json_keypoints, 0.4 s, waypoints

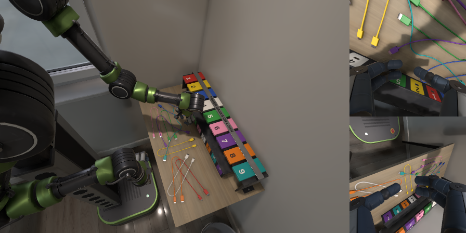R 231 -157 176, 24 53 -81, 0 84 54, 25, tips 0 -22 130, 12 21 130, -12 21 130. L 505 68 78, 3 -1 -100, -40 92 -2, 20, tips 0 20 129, 12 -18 130, -12 -18 131. Base. Camera 260 -436 910, 20 54 -82, 95 -33 1
{"right": {"points": [202.2, -220.1, 273.6, 231.4, -175.7, 163.7, 231.4, -137.7, 188.3], "thumb": [0.0, -21.6, 129.6], "index": [11.5, 20.7, 130.5], "middle": [-11.5, 20.7, 130.5]}, "left": {"points": [501.8, 69.9, 198.3, 497.2, 86.6, 77.8, 513.4, 49.8, 78.8], "thumb": [0.0, 19.5, 129.1], "index": [11.5, -17.7, 130.4], "middle": [-11.5, -18.0, 130.7]}, "base": [0.0, 0.0, 0.000]}

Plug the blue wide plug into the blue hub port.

{"right": {"points": [202.1, -219.5, 273.9, 231.3, -175.4, 163.8, 231.3, -137.2, 188.5], "thumb": [0.0, -21.8, 129.7], "index": [11.5, 20.7, 130.2], "middle": [-11.5, 20.7, 130.2]}, "left": {"points": [470.0, 152.1, 203.6, 481.3, 156.2, 82.7, 509.3, 132.4, 90.3], "thumb": [0.0, 17.7, 128.5], "index": [11.5, -16.1, 129.8], "middle": [-11.5, -15.9, 130.2]}}
